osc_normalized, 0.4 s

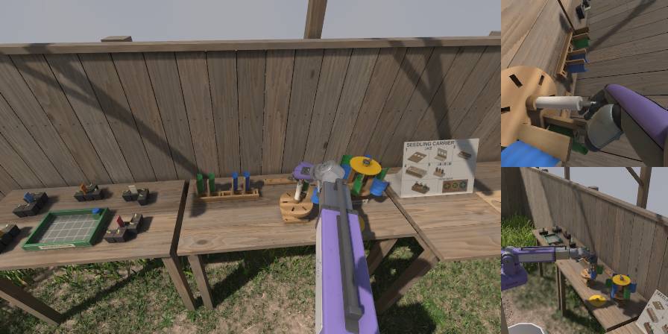R 730 -188 206, 49 -34 -81, 58 81 1, 22, tips 15 29 122, 24 67 123, 6 66 123, -8 30 75, -18 31 68. Base. Camera 41 157 875, 77 -12 -63, -15 -99 0

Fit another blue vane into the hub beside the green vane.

[-0.001, 0.002, 0.063, 0.000, 0.000, 0.000, 0.52, 0.000, 0.000, 0.000, 0.000, 0.000, 0.000, 0.000, 0.000, 0.000, 0.005, 0.003, 0.011, -0.004, -0.001, 0.009, 0.000, 0.000, 0.000]
